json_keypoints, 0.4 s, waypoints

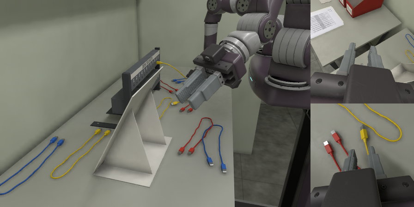R 431 -258 63, 46 50 -73, 73 -69 -1, 26. L 319 525 364, 55 64 -53, 76 -65 -1, 29. Base. Camera 263 987 563, 24 -88 -41, -97 -26 -1
{"right": {"points": [375.0, -317.6, 150.8, 414.0, -241.8, 63.2, 447.4, -273.5, 62.8]}, "left": {"points": [253.4, 447.6, 428.1, 337.9, 509.0, 364.2, 301.0, 540.8, 364.6]}, "base": [0.0, 0.0, 0.000]}

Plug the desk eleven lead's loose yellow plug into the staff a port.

{"right": {"points": [414.1, -281.8, 144.6, 438.7, -220.6, 41.7, 472.4, -251.9, 41.5]}, "left": {"points": [253.7, 448.1, 427.8, 338.2, 509.5, 363.9, 301.3, 541.3, 364.3]}}
